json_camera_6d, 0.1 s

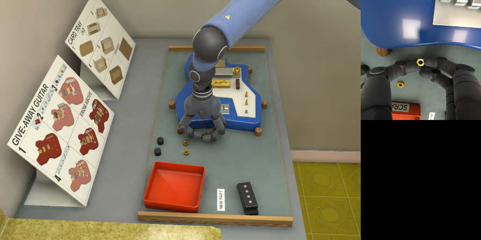R 75 57 1263, 5 75 66, 100 1 -9, 6, tips 0 -17 160, 15 14 161, -15 8 159. Base. Camera 911, -5 -74 -67
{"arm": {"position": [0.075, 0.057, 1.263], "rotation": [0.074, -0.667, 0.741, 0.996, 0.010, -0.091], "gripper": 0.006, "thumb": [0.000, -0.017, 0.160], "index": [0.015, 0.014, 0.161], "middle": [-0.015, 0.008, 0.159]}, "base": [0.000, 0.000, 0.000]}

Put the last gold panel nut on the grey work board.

{"arm": {"position": [0.075, 0.059, 1.265], "rotation": [0.074, -0.667, 0.742, 0.996, 0.009, -0.091], "gripper": 0.000, "thumb": [0.000, -0.014, 0.158], "index": [0.015, 0.009, 0.159], "middle": [-0.015, 0.008, 0.159]}, "base": [0.000, 0.000, 0.000]}
